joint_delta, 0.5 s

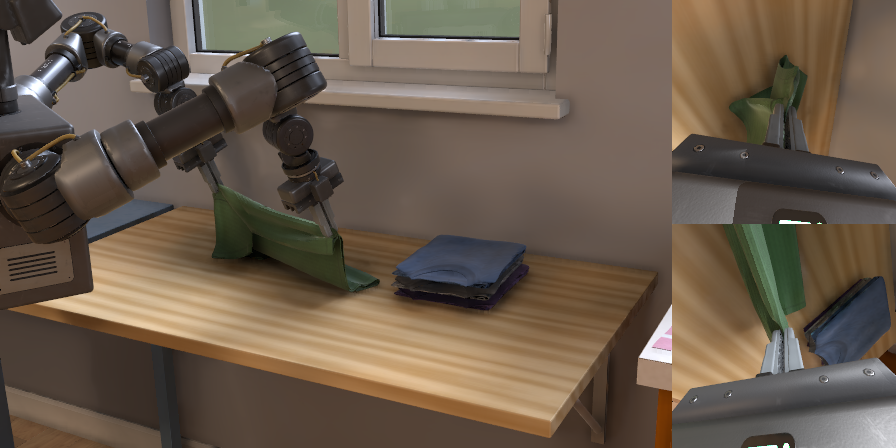R joints 115 13 -111 100 -66 -1 -102, 589 -82 138, 37 6 -93, 91 15 37, 4. L joints 123 47 -119 124 -72 -6 84, 517 331 140, 37 7 -93, 91 15 38, 4. Torso joints 635. Base. Camera -130 -1582 662, 42 86 -30, 89 -45 -4

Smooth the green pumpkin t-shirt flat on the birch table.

R507489497438523464455500 L510494497440520459446499 B500500500
